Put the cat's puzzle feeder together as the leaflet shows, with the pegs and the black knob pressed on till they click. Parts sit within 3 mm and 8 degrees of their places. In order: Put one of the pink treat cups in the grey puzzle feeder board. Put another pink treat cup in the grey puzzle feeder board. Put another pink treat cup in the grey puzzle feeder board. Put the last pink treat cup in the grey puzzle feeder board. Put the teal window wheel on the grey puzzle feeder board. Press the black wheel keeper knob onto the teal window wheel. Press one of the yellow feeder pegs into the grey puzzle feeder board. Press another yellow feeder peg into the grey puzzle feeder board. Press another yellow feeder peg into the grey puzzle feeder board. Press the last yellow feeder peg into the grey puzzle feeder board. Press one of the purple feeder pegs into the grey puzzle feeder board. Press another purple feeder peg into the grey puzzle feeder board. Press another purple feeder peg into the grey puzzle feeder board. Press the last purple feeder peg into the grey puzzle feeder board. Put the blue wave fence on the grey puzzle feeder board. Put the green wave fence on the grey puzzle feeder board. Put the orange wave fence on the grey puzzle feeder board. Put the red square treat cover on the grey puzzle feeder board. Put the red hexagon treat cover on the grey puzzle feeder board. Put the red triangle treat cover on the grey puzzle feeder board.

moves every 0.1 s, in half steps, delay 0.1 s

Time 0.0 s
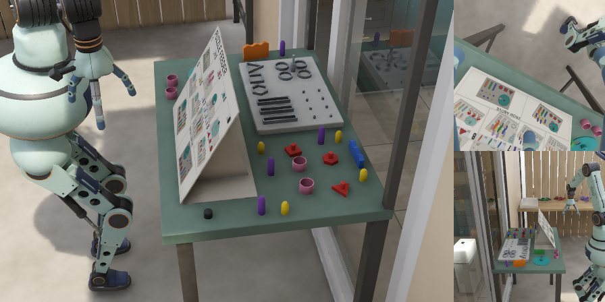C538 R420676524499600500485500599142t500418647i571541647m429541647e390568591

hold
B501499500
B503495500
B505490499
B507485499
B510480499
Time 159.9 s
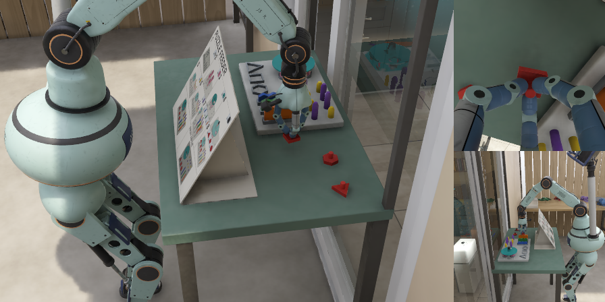C538 R535718552499600500492500600008t500489647i511506647m489506647e475597558

R479430581503508503500
R476450591501508504500
R472470598501510504500
R472492605503510503500
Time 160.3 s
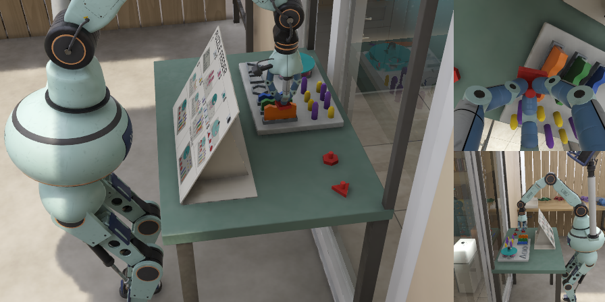C538 R531705570498600501499499600008t500489647i511506647m489506647e467587566

R475508606503508503500
R475522606504508505500
R474526604504508505500
R474526604503508503500
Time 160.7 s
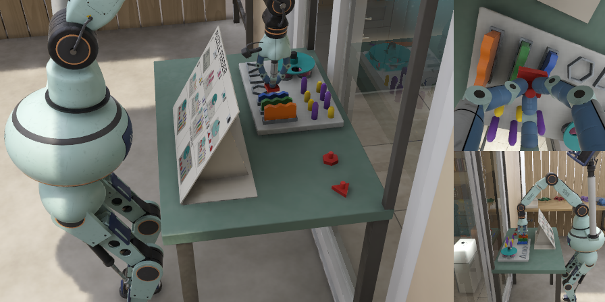C538 R525707594495600503505497600008t500489647i511506647m489506647e465587576

R474526604503508503500
R474524604503508503500
R475524599503508503500
R476522591503508503500
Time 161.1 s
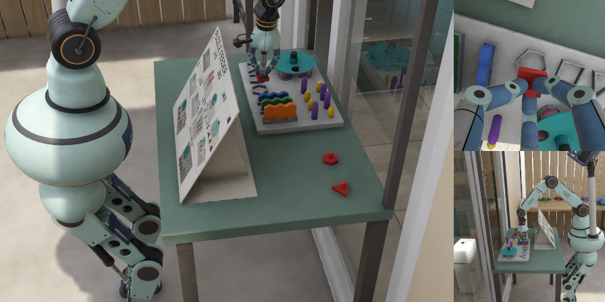C538 R520713617493600504512496599008t500489647i511506647m489506647e466591587

R479524575503508501500
R488524551503504501500
R493524528503502501500
R498514511
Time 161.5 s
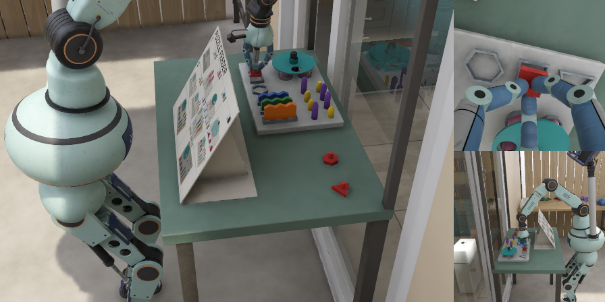C538 R516718631492600506516496599007t500490646i511505647m489506647e467596596

R499506503t500508496i487495493m513494493
hold
hold
R502504499502496499500
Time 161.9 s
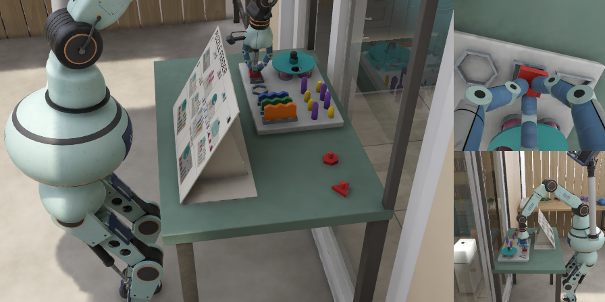C538 R516719632492599506516495599008t500490646i511505647m489506647e467597597

R506510498504492499500
R507512496
R507510496500498500500i486496492m513495492
R503508497497500497500
